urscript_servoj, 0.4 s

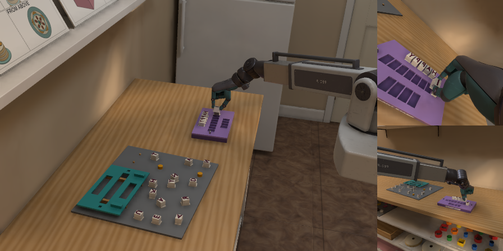R joints 35 76 127 40 -50 -65, 661 -303 871, 12 1 -99, 98 18 12, 2, tips 15 31 122, 16 64 122, 7 32 70, -8 28 65, -17 31 57. Torso joints 699. Base. Camera 109 1528 1753, 31 -83 -46, -93 -37 5
servoj([0.6159, 1.3324, 0.127, 0.7053, -0.8696, -1.1420])
rq_move(251)
set_thumb([0.015, 0.031, 0.122])
set_index([0.016, 0.064, 0.122])
set_middle([0.007, 0.032, 0.070])
set_ring([-0.008, 0.028, 0.065])
set_little([-0.017, 0.031, 0.057])
set_torso([0.699])
set_base([0.000, 0.000, 0.0000])

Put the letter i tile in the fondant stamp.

servoj([0.6030, 1.3365, 0.132, 0.6374, -0.8773, -1.0667])
rq_move(255)
set_thumb([0.016, 0.041, 0.119])
set_index([0.017, 0.055, 0.121])
set_ring([-0.008, 0.028, 0.064])
